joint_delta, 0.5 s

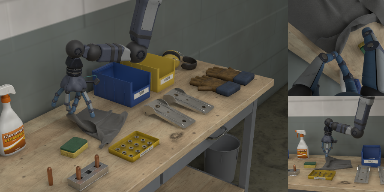R joints -65 8 102 1 -104 -37, 158 337 997, 5 11 -99, -20 97 10, 0, tips 0 -4 148, 91 0 145, -1 10 148, -89 0 145. Torso joints 590. Base. Camera -1066 1537 1848, 53 -73 -43, -81 -58 -1

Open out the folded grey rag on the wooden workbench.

R521690119512633116500t500513492i500500500m501479488r500500500 B500500500
